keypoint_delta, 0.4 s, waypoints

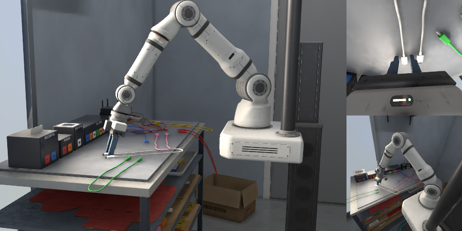R -236 410 1575, -27 96 -9, 33 0 -94, 30. Base. Camera 434, 0 17 99, 100 0 0

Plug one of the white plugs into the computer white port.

R500502500509500473490499526 B500500500
